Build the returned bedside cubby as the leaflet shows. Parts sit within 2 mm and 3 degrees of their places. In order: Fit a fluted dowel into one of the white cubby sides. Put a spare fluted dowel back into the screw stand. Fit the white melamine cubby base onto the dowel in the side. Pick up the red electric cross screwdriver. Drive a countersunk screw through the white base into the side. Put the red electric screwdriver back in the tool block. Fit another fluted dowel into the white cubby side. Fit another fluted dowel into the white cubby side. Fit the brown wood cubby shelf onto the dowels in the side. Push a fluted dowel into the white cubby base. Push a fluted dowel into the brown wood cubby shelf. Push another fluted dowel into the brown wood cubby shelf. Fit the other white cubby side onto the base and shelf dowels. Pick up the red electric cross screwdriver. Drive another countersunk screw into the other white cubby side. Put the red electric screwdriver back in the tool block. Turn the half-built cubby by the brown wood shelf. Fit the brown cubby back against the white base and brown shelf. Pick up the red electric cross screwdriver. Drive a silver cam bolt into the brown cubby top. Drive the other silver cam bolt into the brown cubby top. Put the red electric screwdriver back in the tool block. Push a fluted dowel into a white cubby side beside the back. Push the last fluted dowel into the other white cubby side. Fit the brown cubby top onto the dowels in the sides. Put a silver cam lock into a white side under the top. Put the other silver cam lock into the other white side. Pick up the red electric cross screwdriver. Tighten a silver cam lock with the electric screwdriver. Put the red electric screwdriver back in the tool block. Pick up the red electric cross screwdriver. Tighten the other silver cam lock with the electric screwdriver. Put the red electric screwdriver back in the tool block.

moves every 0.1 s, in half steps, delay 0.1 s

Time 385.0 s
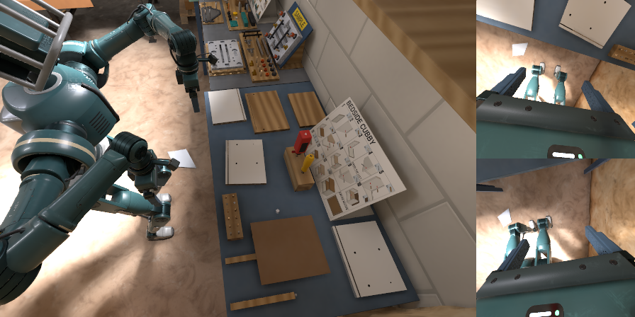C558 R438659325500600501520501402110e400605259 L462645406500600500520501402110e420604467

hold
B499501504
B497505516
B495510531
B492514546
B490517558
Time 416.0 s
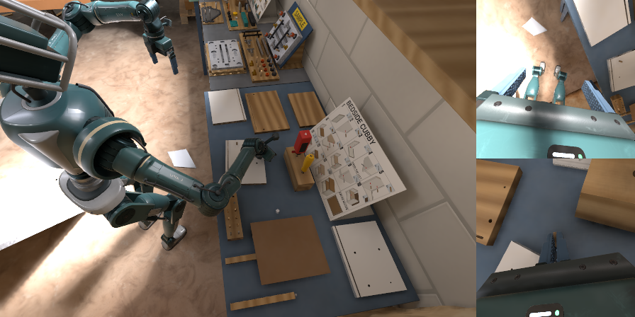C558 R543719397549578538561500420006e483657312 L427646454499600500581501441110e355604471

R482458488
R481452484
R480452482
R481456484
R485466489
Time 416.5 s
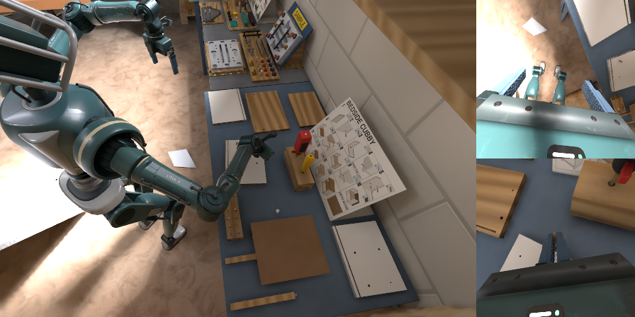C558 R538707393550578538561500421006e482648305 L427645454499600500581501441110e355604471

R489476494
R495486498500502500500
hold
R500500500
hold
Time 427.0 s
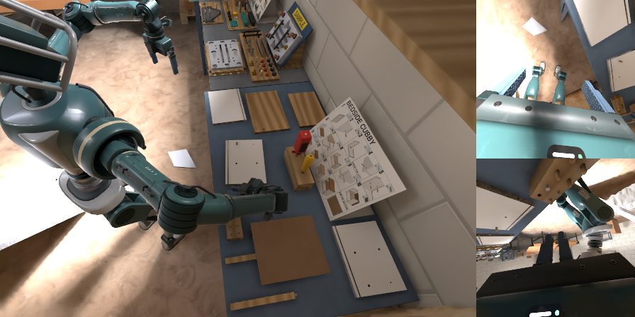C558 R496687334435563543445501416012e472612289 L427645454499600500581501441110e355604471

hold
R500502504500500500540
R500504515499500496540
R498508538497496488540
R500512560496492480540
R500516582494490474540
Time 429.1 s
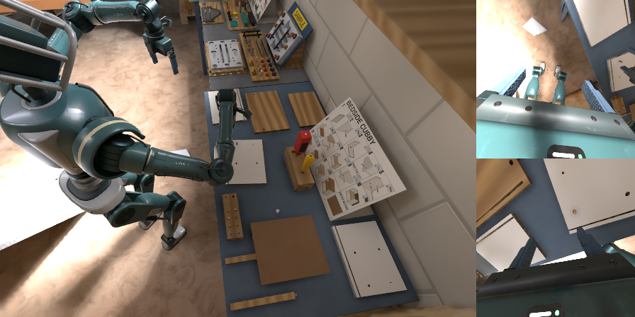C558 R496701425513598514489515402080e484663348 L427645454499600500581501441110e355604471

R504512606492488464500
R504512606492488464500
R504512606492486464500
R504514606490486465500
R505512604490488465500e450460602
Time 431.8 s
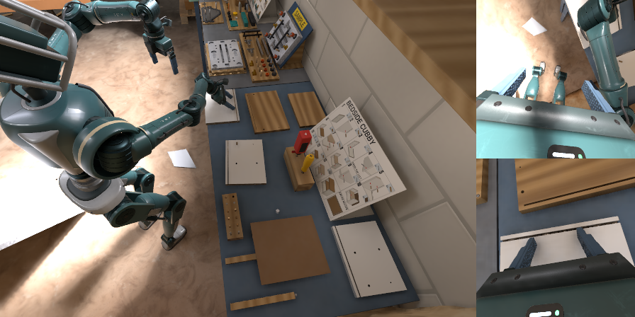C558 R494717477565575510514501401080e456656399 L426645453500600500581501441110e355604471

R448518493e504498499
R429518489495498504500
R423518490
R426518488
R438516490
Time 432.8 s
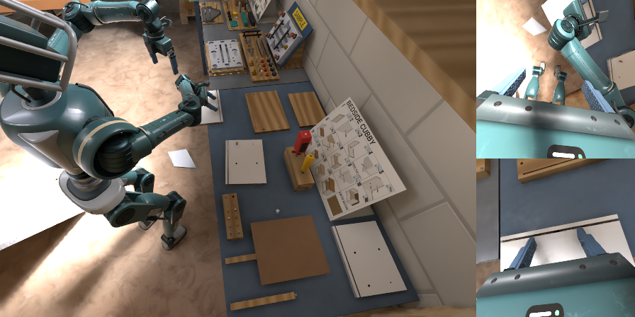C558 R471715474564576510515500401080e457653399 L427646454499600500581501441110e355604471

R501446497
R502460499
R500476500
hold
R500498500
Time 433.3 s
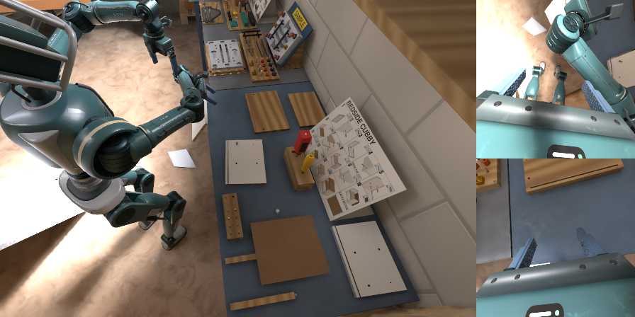C558 R471704474564576510516500401080e460648399 L427645454499600500581501441110e355604471

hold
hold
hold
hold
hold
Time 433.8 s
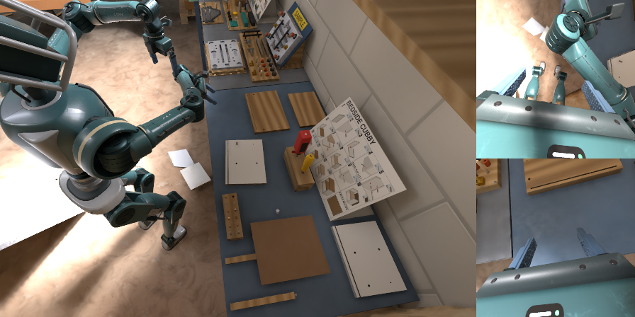C558 R471704474564576510516499401080e460648399 L427645454499600500581501441110e355604471

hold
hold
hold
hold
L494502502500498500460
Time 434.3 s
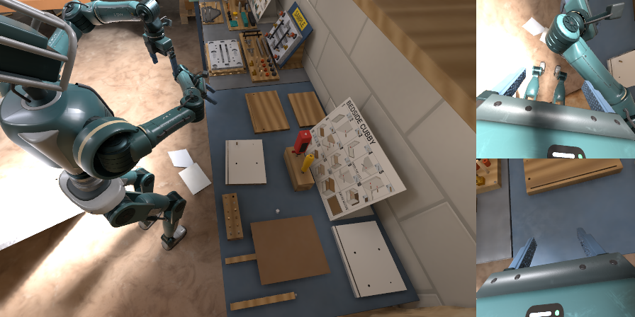C558 R471704474564576510516499401080e460649399 L427645454499600500581501441110e355604471

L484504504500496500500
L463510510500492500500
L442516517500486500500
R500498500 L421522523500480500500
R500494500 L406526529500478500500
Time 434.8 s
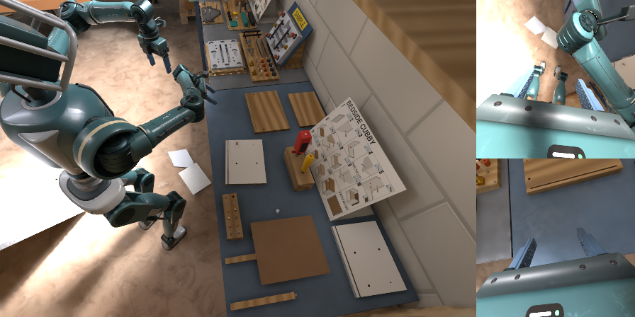C558 R471704474564576510516499401080e460648399 L417648456500600501585500447073e343606476

R500482500 L400528529498476501500
R500464500 L398530530498474501500
R501438497500498500500 L397528528498476501500e392518509
R501416493500494500500 L397528528501476502500
R501404487498486501500 L397528528501476502500
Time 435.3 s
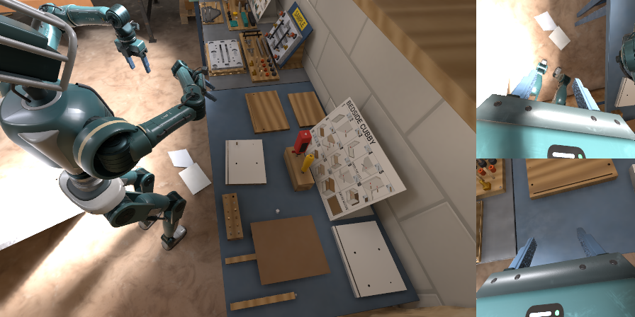C558 R471693474564576511517500401080e464642397 L390656464500600500595500468070e313611481

R503398481497480503500e542454466 L398528530498476501500
R506398476497476503500 L398528530498474501500
R506398472497472503500 L400528529500474500500
R505396470497470503500 L400528529501476502500
R505396470497470503500 L402528528501478502500
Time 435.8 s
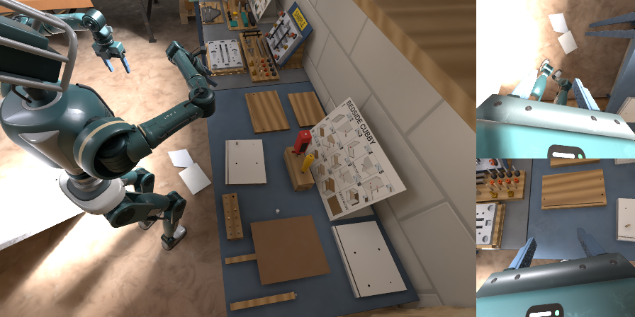C558 R473662467558578525541499409080e475628387 L359664473500600500600500493070e284621473

R504398473497470503500 L417524524500480500500
R504398473497470503500 L433518520500484500500
R506398472497472503500 L458512513501490502500
R506398472497472503500e514464464 L479506506501494502500
R503398471497470503500 L493502503
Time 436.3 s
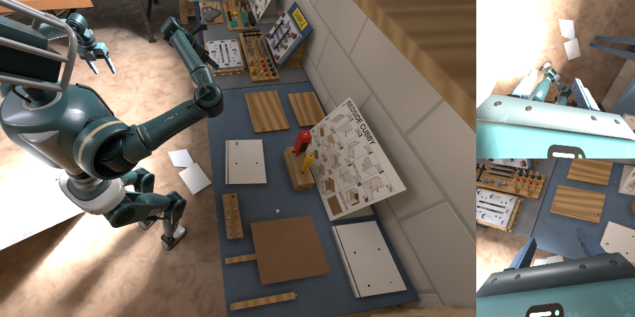C558 R474634459547580539565499424080e481616375 L344668477500600500600500506070e270627464

R503396471497470503500 L498500501
R503394471499470503500
R503398471499472503500
R504404473497472503500e493448473
R505410474497474503500e490448474
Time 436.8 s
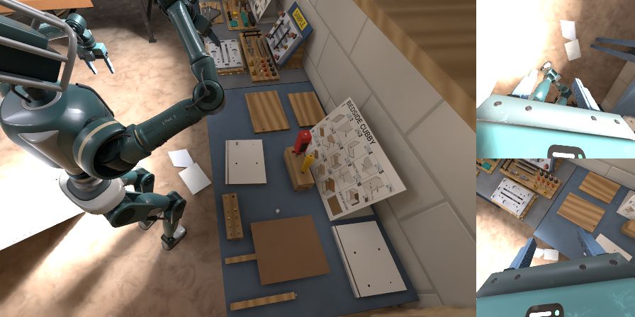C558 R475609452534581548582499443080e481604367 L343668477500600500600500506070e270627463

R503428480499480503500e491462482
R500454485499486503500e493474488
R501476493e494480490
R501490497e496488491
Re498494494
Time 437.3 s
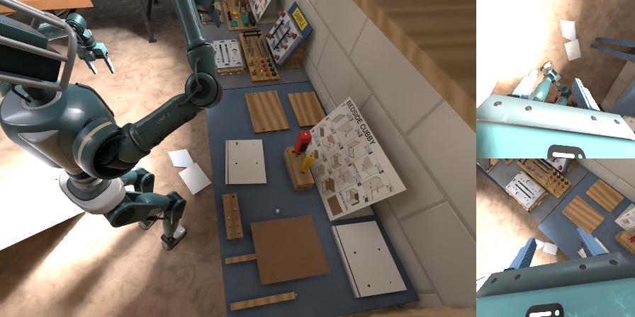C558 R475595448525582551590500456080e479597364 L343669477500600500600500506070e270627464

hold
hold
hold
hold
L502502499497498499500
L503506497496496500500
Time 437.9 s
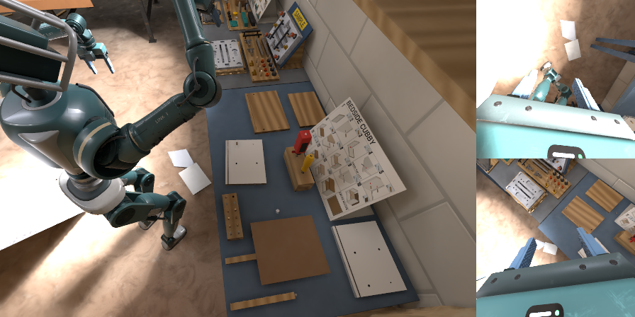C558 R475595448525582551590500455080e479596364 L343669477500600500600500507070e270627464

L507510495495494498500
L508512493492490497500
L512514491490488497500
L513518489490486496500
L516522485487482494500
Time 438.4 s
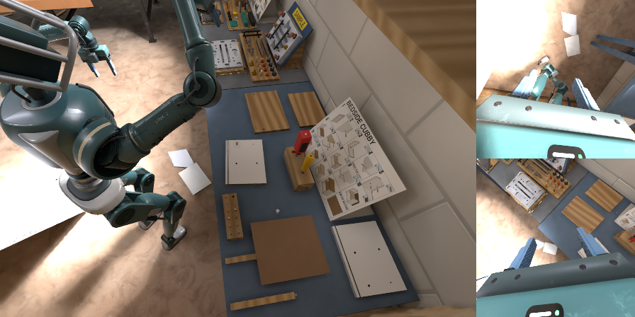C558 R475595448525582551589500455080e479596364 L346672475503600492599498516070e271627464

L517526484483478496500
L521528483481474497500
L522530480479472496500
L523532478477468496500e502516506
R500500500e500502500 L525532475475464497500e504522505
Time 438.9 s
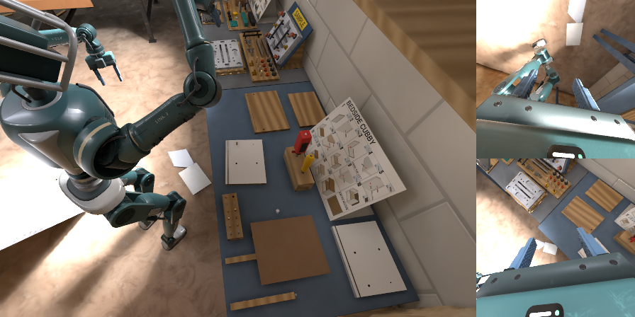C558 R475595448525582551589500455080e479597364 L352681469512596474590501544070e272630465

Re502500499 L526534474473462498500e503520503
L526536474470460499500e503518501
L528538472468456502500e505518502
L528538472465452505500e503520501
L528538472464450506500e502524499
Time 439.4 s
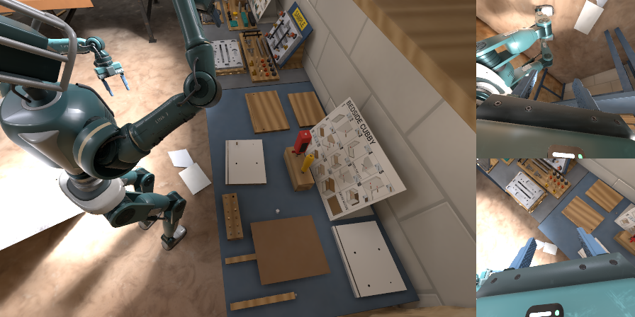C558 R475595448525582551589500455080e479597364 L359690462524587456568517571070e274635466

L528540474461446509500e502524499
L528542474459444512500e501528497
L525544475456442513500e497532493
L523548476455440516500e497530493
L520548481454438520500e497524493
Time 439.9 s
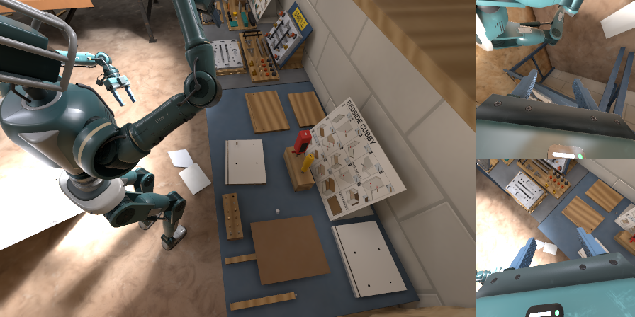C558 R475595448525582551589500455080e479597364 L367703455544568442515558580070e274643465

L517550484451436524500e496530489
L514554486450436526500e492532486
L507560486448434527500e491530484
L503564490447434530500e488528481
L494568491446432532500e487526479
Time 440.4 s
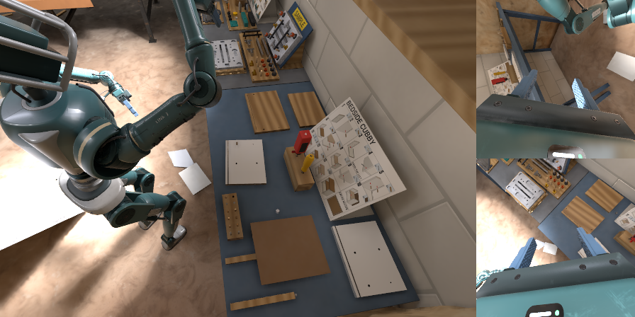C558 R475595448525582551590500455080e479597364 L369717451562555444462583541070e272651462

L486572493447432534500e486526475
L478576494448432536500e483524474
L469580493448432538500e483522472
L458584491446432539500e482520471
L450584488448432538500e481518469
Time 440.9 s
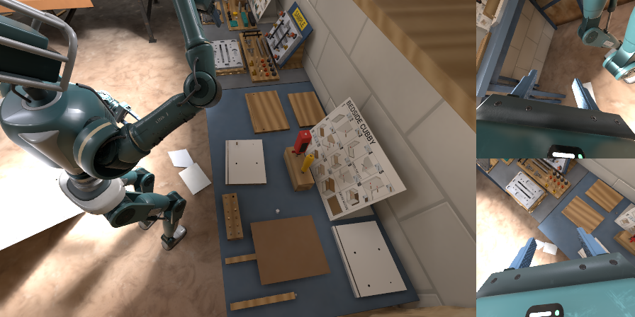C558 R475595448525582551590500455080e479597364 L363738449574555461433565464070e268658455

L447584487448430538500e480518467
L448580482448426536500e481520464
L447578480446422537500e483522462
L444576477447420534500e483522457
L436574474449418533500e482520455
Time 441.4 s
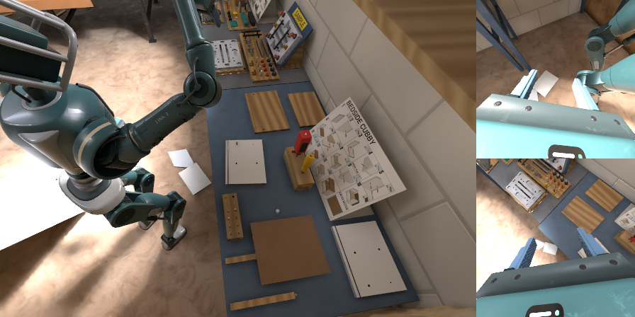C558 R475595448525582551590500455080e479597364 L346762443572568486476506403070e263664444

L427572469451420533500e482516454
L417568464455420533500
L411562460459422531500
L404556454461426531500
L399548452465430531500
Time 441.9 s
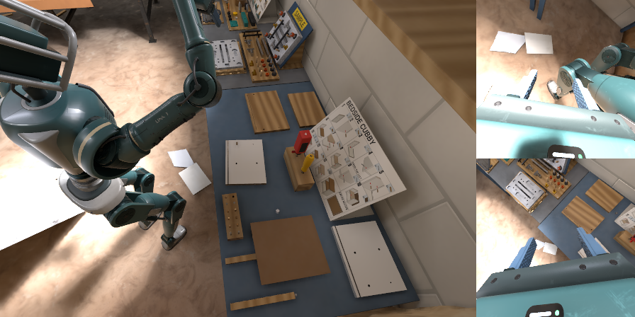C558 R475595448525582551590500455080e479597364 L325778434555583501544472415070e258666431

L398540450471432531500e481494458
L399534447476436531500
L401526447478438530500
L403520446481442527500
L408514448484450526500e487488467
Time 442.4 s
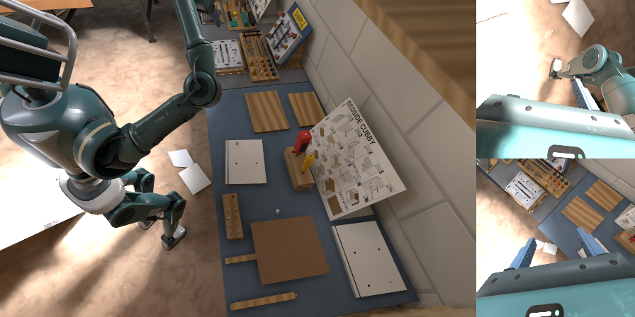C558 R475595448525582551589500455080e479597364 L298786419528596505590476463070e253664420

L416508452488456524500e490488476
L424502455490460523500
L432500458491464521500
L443498465494470517500
L453496469495476515500
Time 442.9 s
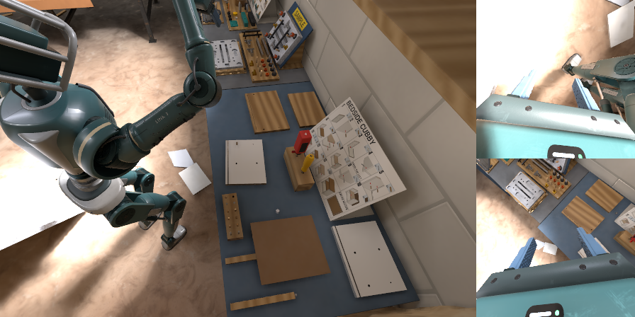C558 R475595448525582551589500455080e479597364 L278787408507600502600493500070e251661413

L463496478496482512500e497494493
L474498484499488507500e499498496
L486498491500494504500
L494500496
hold
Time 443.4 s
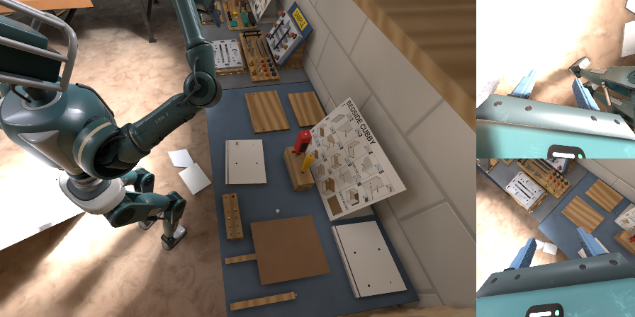C558 R475595448525582551589500455080e479597364 L272786404500600500599500510070e250660412

L500500500500500500500
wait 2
B501500496
B502498488
B503496478
B505494468
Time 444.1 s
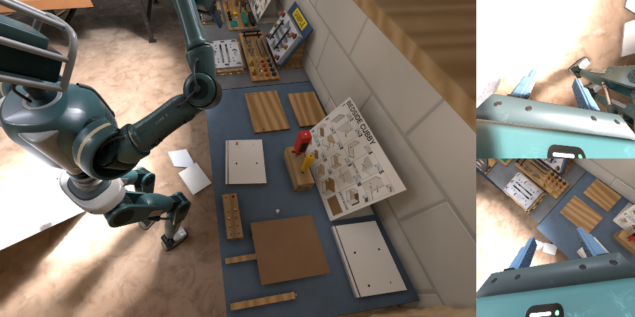C558 R480595442528582550587500451080e480597360 L276786408500600500600500506070e253660415

B507492459
B508490451
B509489444
B510488438
B510487432
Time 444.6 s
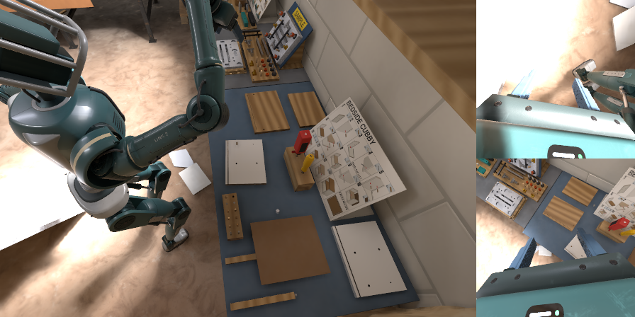C558 R502595416537582543576500434080e485597337 L294786424500600500599500485070e272660435

B511486427
B511485423
B512485420
B512484419
B512484419
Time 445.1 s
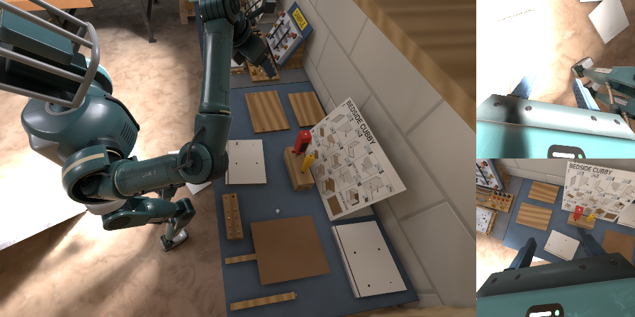C558 R521595377547582532556500417080e482597302 L322786439500600500591500460070e307660457

B512484420
B512485422
B512486425
B511487429
B510487434
